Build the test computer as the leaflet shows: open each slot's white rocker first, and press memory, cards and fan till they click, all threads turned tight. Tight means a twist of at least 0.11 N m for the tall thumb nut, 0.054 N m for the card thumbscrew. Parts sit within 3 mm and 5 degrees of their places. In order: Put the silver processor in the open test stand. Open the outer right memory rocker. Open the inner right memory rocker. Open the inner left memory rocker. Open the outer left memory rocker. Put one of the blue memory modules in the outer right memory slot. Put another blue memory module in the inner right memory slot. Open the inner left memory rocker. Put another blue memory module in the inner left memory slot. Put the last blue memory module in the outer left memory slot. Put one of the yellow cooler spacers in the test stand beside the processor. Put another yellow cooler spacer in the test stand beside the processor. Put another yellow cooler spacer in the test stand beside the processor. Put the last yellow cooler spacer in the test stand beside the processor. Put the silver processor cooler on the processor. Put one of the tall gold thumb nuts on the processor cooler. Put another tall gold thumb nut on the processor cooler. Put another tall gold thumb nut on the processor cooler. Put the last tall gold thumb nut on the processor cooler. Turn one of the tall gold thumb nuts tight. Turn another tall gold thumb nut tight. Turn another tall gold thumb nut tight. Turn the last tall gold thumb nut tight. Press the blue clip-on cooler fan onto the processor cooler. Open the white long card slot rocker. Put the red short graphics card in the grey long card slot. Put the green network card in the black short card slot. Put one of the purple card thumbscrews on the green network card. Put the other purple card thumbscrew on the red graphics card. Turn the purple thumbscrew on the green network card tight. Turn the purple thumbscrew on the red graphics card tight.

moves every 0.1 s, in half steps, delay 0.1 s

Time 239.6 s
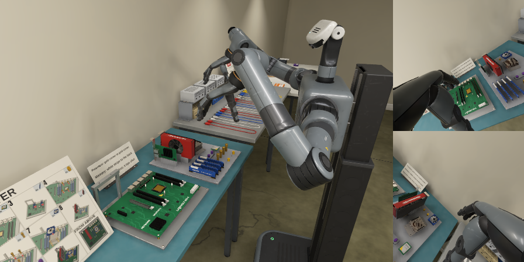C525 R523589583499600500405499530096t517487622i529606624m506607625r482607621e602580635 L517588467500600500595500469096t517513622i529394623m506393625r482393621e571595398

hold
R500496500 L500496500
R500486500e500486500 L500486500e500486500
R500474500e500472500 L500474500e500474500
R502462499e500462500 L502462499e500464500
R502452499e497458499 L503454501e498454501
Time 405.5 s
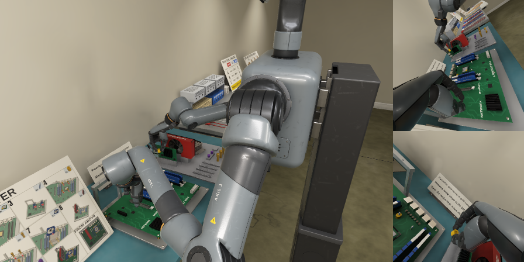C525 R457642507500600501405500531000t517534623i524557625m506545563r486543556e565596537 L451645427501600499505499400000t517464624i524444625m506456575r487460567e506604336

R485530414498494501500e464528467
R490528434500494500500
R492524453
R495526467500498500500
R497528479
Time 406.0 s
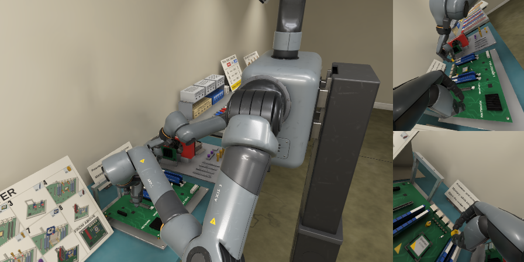C525 R453650489500600501404500527000t517534623i524557625m506545563r486543556e557603528 L451645427501600499505499400000t517464624i524444625m506456575r487460567e506605336

R499530489498498501500
R501528497
R500516500
R501506502
hold
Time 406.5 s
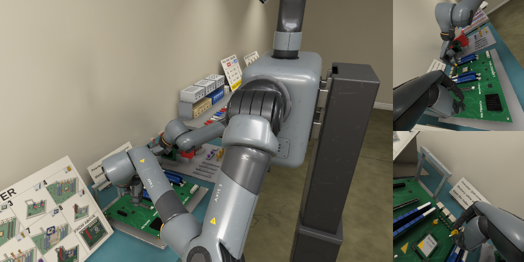C525 R453656487500600500403500526000t517534623i524557625m506545563r486543556e557606525 L451645427501600499505499400000t517464624i524444625m506456575r487460567e506605336

hold
hold
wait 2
R500508500501500502500
R501516502500500504500
R501518502498500505500
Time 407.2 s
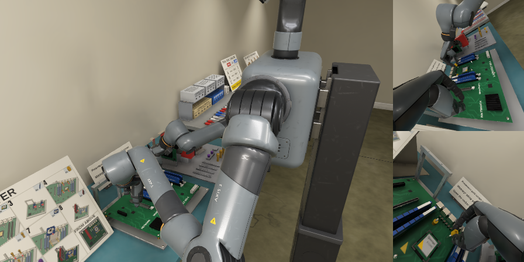C525 R453657487499600500403499526000t517534623i524557625m506545563r486543556e557606525 L451645427501600499505499400000t517464624i524444625m506456575r487460567e506605336

R500516500499500503500
R500510500
hold
hold
hold
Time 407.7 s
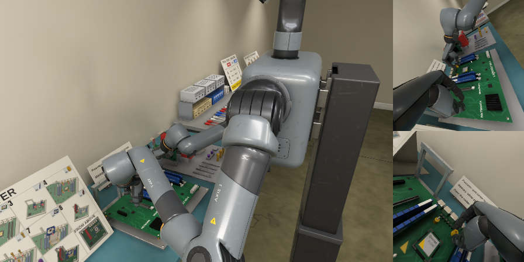C525 R453660487497600500403497526000t517534623i524557625m506545563r486543556e558607524 L451645427501600499505499400000t517464624i524444625m506456575r487460567e506605336

R500508500
R500516500
R500520500
R500518500
R500510500
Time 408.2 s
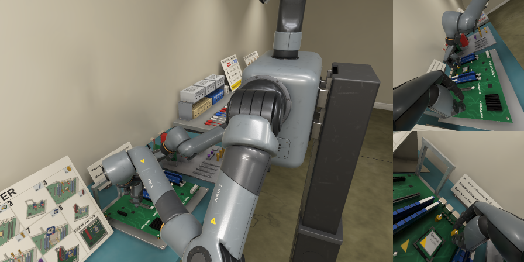C525 R453663487497600500403497526000t517534623i524557625m506545563r486543556e558607523 L451645427501600499505499400000t517464624i524444625m506456575r487460567e506605336

R500504500
hold
hold
Rt501506498i499494498
Rt501502500i500498500
Rt500499500i500501500
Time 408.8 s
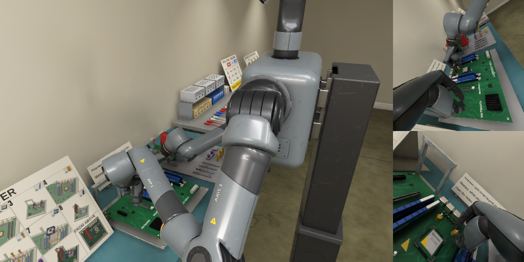C525 R453664487497600500403497526001t517534623i524557625m506545563r486543556e558608523 L451645427501600499505499400000t517464624i524444625m506456575r487460567e506605336

Rt500499500i500501500
Rt500498500i500502500
Rt500498500i500502500
Rt500497500i500503500
Rt500498500i500504500
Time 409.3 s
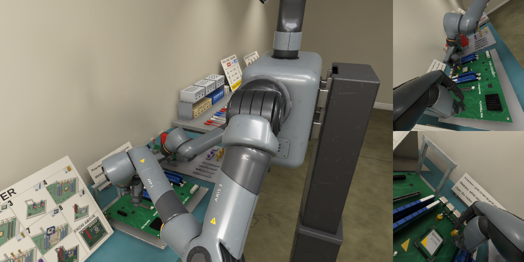C525 R453664487497600500403497526004t516531624i525558625m506545563r486543556e558608523 L451645427501600499505499400000t517464624i524444625m506456575r487460567e506605336

Rt501500500
Rt500501500i500504500
R500496500
R500478500e496490511
R501458502500502500500i500503501
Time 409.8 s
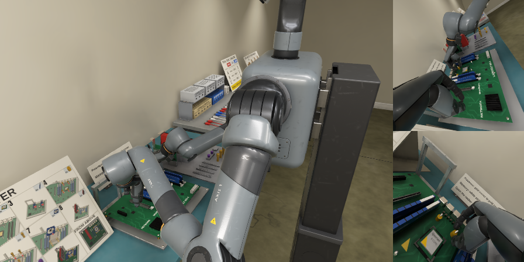C525 R453663487497600500403497526007t516530624i525562624m506545563r486543556e559608523 L451645427501600499505499400000t517464624i524444625m506456575r487460567e506605336

R504450503500506500500i500501500m500499505r500498504
R507452505499510498500m500500506r500497506
R513456509499510498500t501499500i500499500m500500506r500498508
R517460512500510500500m500500506
R523464515500510500500m500499505r500500504
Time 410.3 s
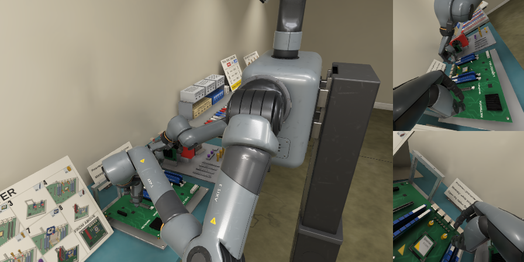C525 R455651488497600499405497532007t517530624i525563625m506545570r487540563e559605526 L451645427501600499505499400000t517464624i524444625m506456575r487460567e506605336

R528468520502512499500m500499504
R534474524502512499500
R538476528500512500500m500500501r500500501e533490517
R547482533499514498500e541486520
R552486539499516498500
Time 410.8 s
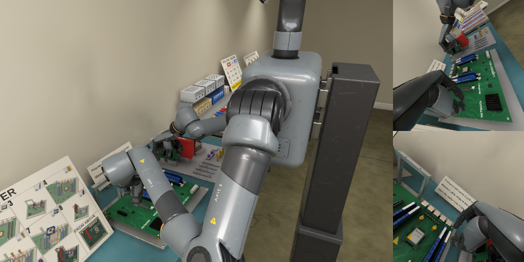C525 R464643495497600500410497543007t517530624i525563625m506544574r487540566e566604529 L451645427501600499505499400000t517464624i524444625m506456575r487460567e506605336

R562490545500516500500
R571492550500520500500
R578494555501522497500
R584496559501524497500
R586498563499524498500e588454513
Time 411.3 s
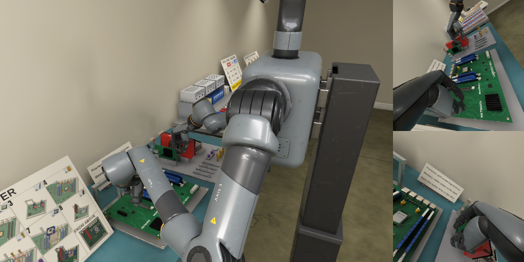C525 R483640509498600500419498559007t517530624i525563625m506544574r487540567e585599533 L451645427501600499505499400000t517464624i524444625m506456575r487460567e506605336

R586498563499524498500e588444511
R588498562502524499500e586440503
R588498562502524499500e582436495
R586496563501524497500e578432491
R586496563501526497500e574430484
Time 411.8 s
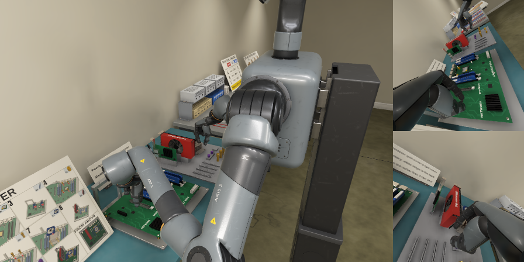C525 R507640526498600500435499576007t517530624i525563625m506544574r487540567e609584534 L451645427501600499505499400000t517464624i524444625m506456575r487460567e506605336

R585498561501526497500
R584500559502524499500
R575502554502520499500
R568504547501518497500
R557508539501516497500e533478468
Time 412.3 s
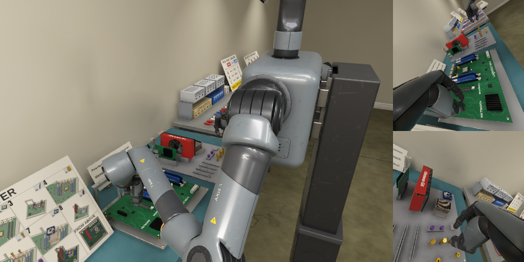C525 R529639542499600500453499588007t517530624i525563625m506544574r487540567e628567526 L451645427501600499505499400000t517464624i524444625m506456575r487460567e506604336

R548514534500514500500e526484472
R542520531500514500500e520492477
R537524526502512499500
R531528523502512499500
R527532518500512500500
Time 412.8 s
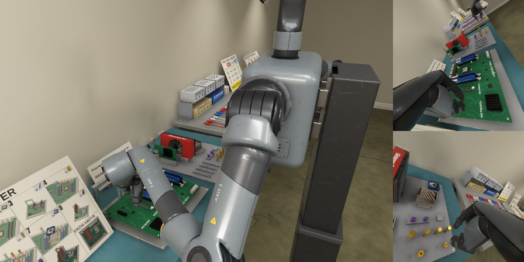C525 R542644550499600500464500593007t517530624i525563625m506544574r487540567e635564518 L451645427501600499505499400000t517464624i524444625m506456575r487460567e506605336

R520536513500510500500
R514538511502510499500
R508542507499508498500
R504542503499506498500e489528501
R501526502500504500500e492516502
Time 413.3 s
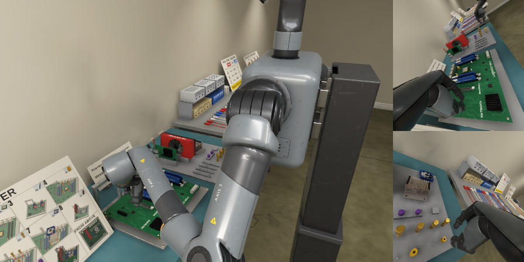C525 R546655553500600500473500596007t517530624i525563625m506544574r487540567e635570515 L451645427501600499505499400000t517464624i524444625m506456575r487460567e506605336

R500508500e498504501
hold
hold
hold
hold
R500518500t499499500i500502500
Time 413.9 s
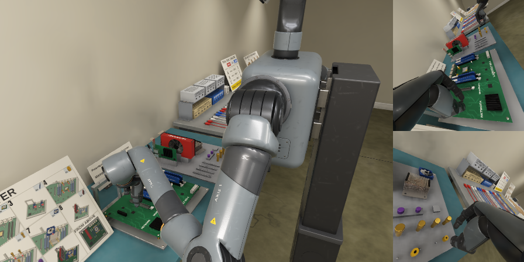C525 R546657553500600500474500597007t517530624i525563625m506544574r487540567e634572515 L451645427501600499505499400000t517464624i524444625m506456575r487460567e506605336

R500536500500502500500
R500540500t500499500i500501500
R502536499
R502534499e493516499
R500528500
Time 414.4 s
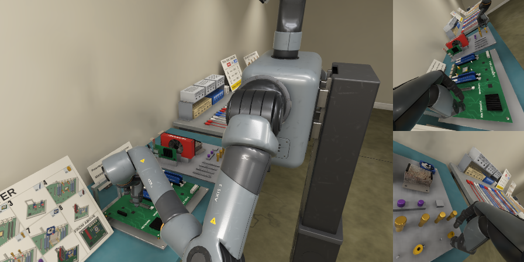C525 R546666553500600500475500597009t517529624i525564625m506544574r487540567e632577514 L451645427501600499505499400000t517464624i524444625m506456575r487460567e506605336

R500516500
hold
R499500498
hold
Rt500503500i500497500
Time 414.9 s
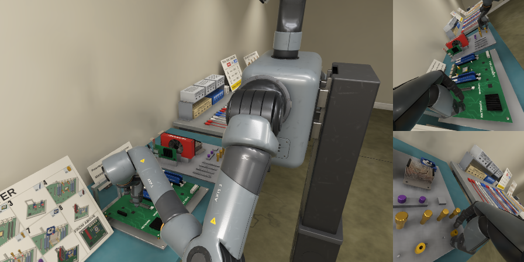C525 R546669553500600500475500597009t517529624i525564625m506544574r487540567e631579514 L451645427501600499505499400000t517464624i524444625m506456575r487460567e506605336

Rt500505500i500495500
Rt500505500
Rt500505500i500495500
Rt500504500i500495500
Rt500501500i500498500
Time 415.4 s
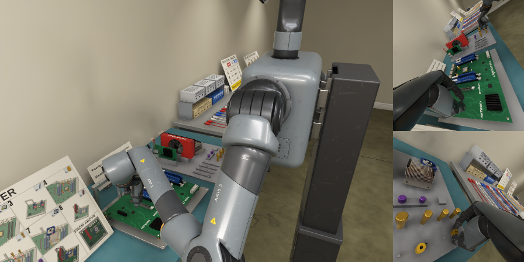C525 R546669553500600500475500597001t517534624i525559625m506544574r487540567e631579514 L451645427501600499505499400000t517464624i524444625m506456575r487460567e506605336

Rt501504498i500495498m500500499r500500499
Rt501508497i499493496m500500497r500500497
hold
R500492500t501509498i499492498m500500497r500500497
R500486500t501508498m500500497r500500497
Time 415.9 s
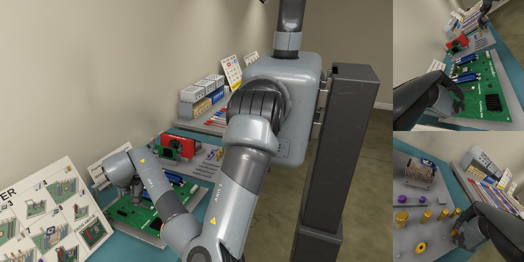C525 R546669553500600500475500597000t516535623i524558624m506544572r487540564e631579514 L451645427501600499505499400000t517464624i524444625m506456575r487460567e506605336

R500482500m500500497r500500497
R501484502t502507498i499492497m500500497r500500497
R500490500
Rm500500497r500501497
hold
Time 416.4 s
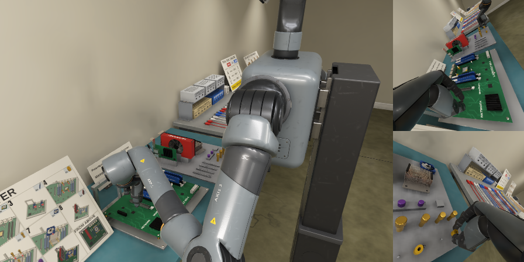C525 R546665553500600500475500597000t516535623i524558625m506544568r487540560e632577514 L451645427501600499505499400000t517464624i524444625m506456575r487460567e506605336

hold
Rm500501498r500501498
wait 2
R498482496500496500500
R494466492500490500500
R486462485500488500500e504470513
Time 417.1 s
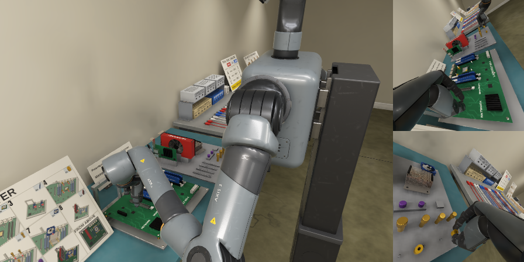C525 R545663552500600500473500596000t516535623i524558625m506545564r487542556e633576514 L451645427501600499505499400000t517464624i524444625m506456575r487460567e506605336

R481466478500490500500e498480514
R476470474500490500500e496490511
R473476468500488500500e495496509
R466480461500486500500e491502513
R457484452500484500500e484512517
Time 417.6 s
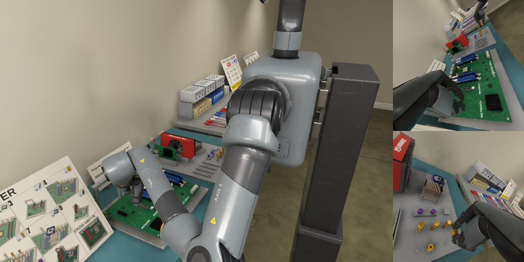C525 R539654545500600500462500593000t516535623i524558625m506545564r487542556e633572517 L451645427501600499505499400000t517464624i524444625m506456575r487460567e506605336

R447486441500480500500e477522518
R441490433498478501500e469532519
R435494425498476501500e460544519
R430494421500474500500e452554517
R427494420500474500500e445560511
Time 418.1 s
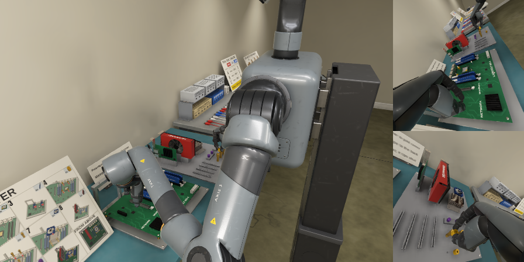C525 R523652528500600501444499583000t516535623i524558625m506545564r487542556e625579522 L451645427501600499505499400000t517464624i524444625m506456575r487460567e506605336

R427496420498474501500e441562507
R427496418498474501500e436562502
R427496418498474501500e430562498
R427496418498472501500e428558493
R429496419498472501500e424554490
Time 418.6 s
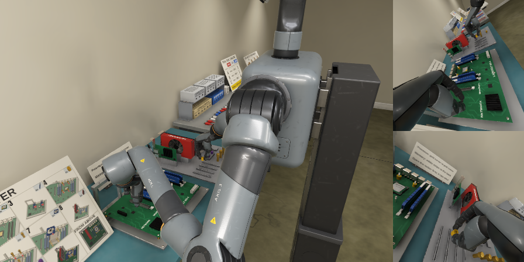C525 R503650505499600501426499567000t516535623i524558625m506545564r487542556e608597524 L451645427501600499505499400000t517464624i524444625m506456575r487460567e506604336

R429494419498474501500e421548488
R429496419498474501500e416544483
R427496420498474501500t503507498i499492497m500500499r500501500e415538481
R427496420500474500500e413532478
R431498422501474502500e417524476
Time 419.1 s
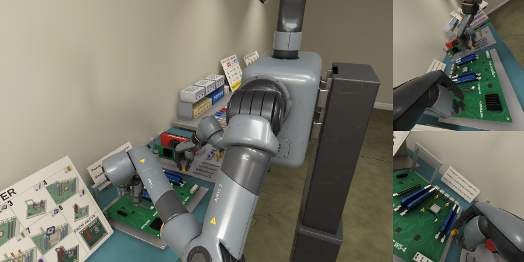C525 R483649483499600501411499546000t517535623i524557625m506545564r486542556e585610520 L451645427501600499505499400000t517464624i524444625m506456575r487460567e506605336

R435500427499476503500e425516479
R450504442498482501500
R463508456498486501500
R474516470498488501500
R482522482498492501500
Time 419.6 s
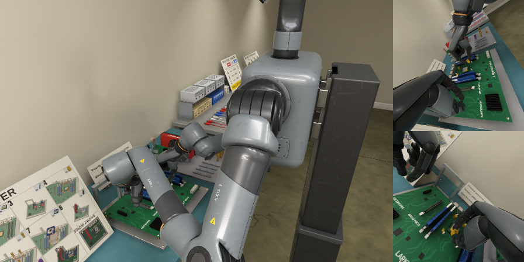C525 R469650466499600501404499529000t517534623i524557625m506545563r486543556e566614514 L451645427501600499505499400000t517464624i524444625m506456575r487460567e506605336

R491526491
R498528496
R502518499
hold
R501500502
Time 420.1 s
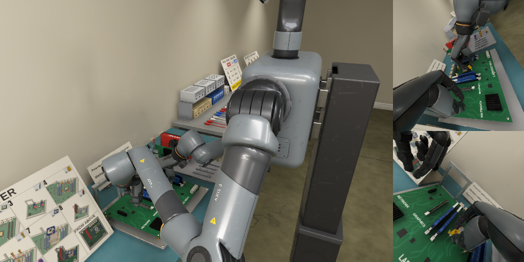C525 R467656464499600500404499526000t517534623i524557625m506545563r486543556e565615512 L451645427501600499505499400000t517464624i524444625m506456575r487460567e506605336

hold
hold
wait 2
R499508503497500499500
R499514503494500501500
R499516503
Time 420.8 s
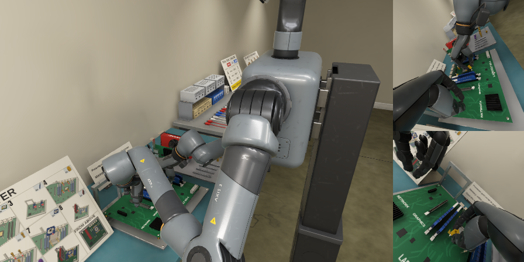C525 R467657465499600499404499526000t517534623i524557625m506545563r486543556e565615512 L451645427501600499505499400000t517464624i524444625m506456575r487460567e506605336

R498514501
R500508500
hold
hold
R500510500
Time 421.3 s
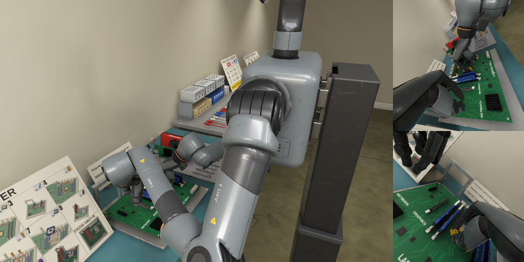C525 R467660465498600497404499526000t517534623i524557625m506545563r486543556e566615512 L451645427501600499505499400000t517464624i524444625m506456575r487460567e506605336

R500520500
R500522500
R500520500e497498504
R500512500
hold
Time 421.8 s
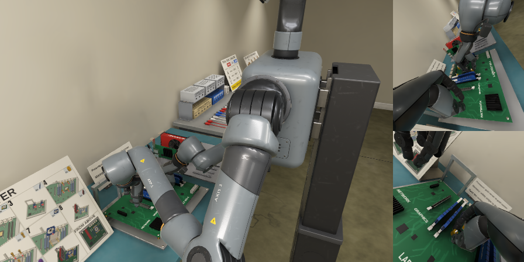C525 R467664465498600497404499526000t517534623i524557625m506545563r486543556e566615512 L451645427501600499505499400000t517464624i524444625m506456575r487460567e506605336

hold
Rt500506499i499494498
Rt500502499i500498499
Rt500499500i500501500
Rt501499500i500501500
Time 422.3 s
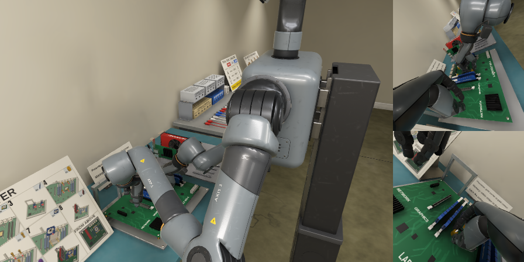C525 R467664465498600497404499526001t517534624i524557625m506545563r486543556e566615512 L451645427501600499505499400000t517464624i524444625m506456575r487460567e506605336

Rt501498500i500502500
Rt500498500i500502500
Rt500497500i500503500
Rt500499500i500503500m500499503r500499502
Rt500499500m500499507r500498506
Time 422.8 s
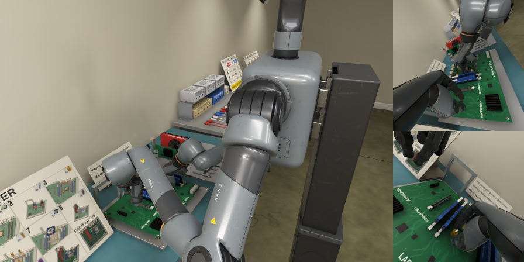C525 R467664465498600497404499526005t517531624i525561625m506545563r486543556e566615512 L451645427501600499505499400000t517464624i524444625m506456575r487460567e506605336

Rm500498507r500497507
R500498500m500500507r500498506
R500480500m500500505r500500505
R501464502
R508460507499504498500
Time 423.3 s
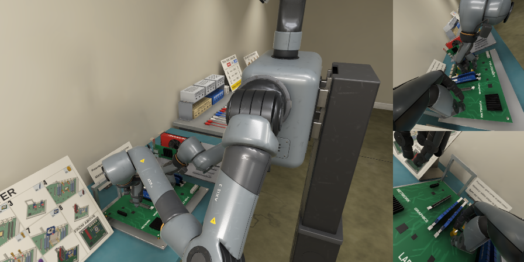C525 R467663465498600497404499526006t517530624i525563625m506543573r487540565e566615512 L451645427501600499505499400000t517464624i524444625m506456575r487460567e506605336

R513466514499510498500m500500501r500500501
R521474521500512500500
R529480528502514499500
R538484537502516499500
R545488547500520500500
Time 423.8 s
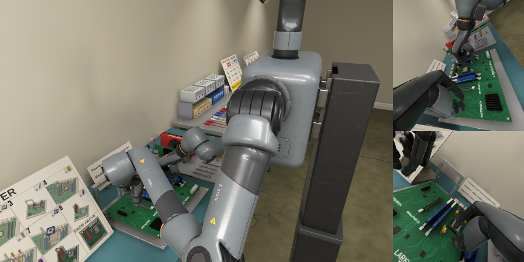C525 R471654469498600497406499535006t517530624i525563625m506543575r487540567e570615514 L451645427501600499505499400000t517464624i524444625m506456575r487460567e506605336

R557492557499524498500e558486518
R566494566501526497500e568480520
R571496572502528499500e575476517
R574500573502530499500e579472512
R574500573501530497500e579466511
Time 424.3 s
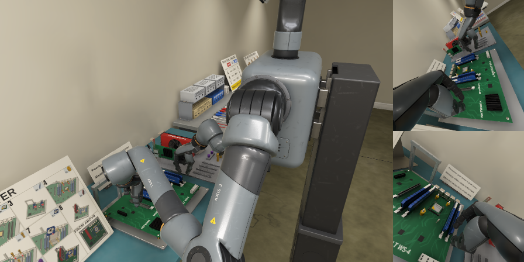C525 R487652486498600497416500555006t517530624i525563625m506543575r487540567e588610518 L451645427501600499505499400000t517464624i524444625m506456575r487460567e506605336

R574500575501530497500e576460510
R574500575502532499500e575456508
R574500575502532499500e571452503
R574502573504530498500e567450501
R574502573504530498500e562446499
